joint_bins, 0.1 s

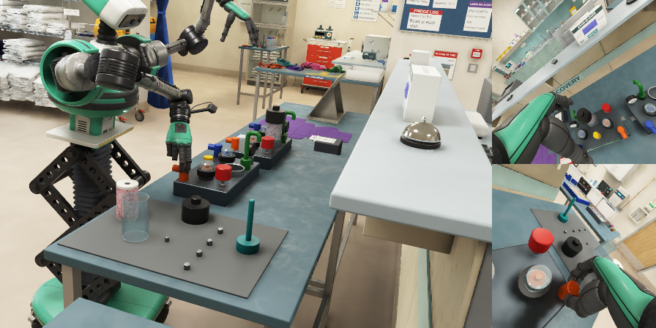R joints 111 40 -117 127 73 -104 155, 382 -178 86, 2 -1 -100, 36 -93 2, 21, tips 16 29 124, 24 65 125, 7 66 124, -10 43 56, -22 42 51. L joints 118 60 -61 107 87 -108 44, 423 253 447, 0 0 -100, -100 0 0, 96, tips 15 12 123, 21 -106 124, 4 -106 125, -13 -107 122, -28 -104 102. Torso joints 273. Base. Camera 819 -1459 575, -18 93 -33, 97 21 8

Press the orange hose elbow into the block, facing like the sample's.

130 129 130 129 130 126 128 17 128 128 128 128 128 128 128 128 128 128 128 128 128 128 128 128 129 128 129 128 128 128 255 128 128 128 128 128 128 128 128 128 128 128 128 128 128 128 128 128 128 128
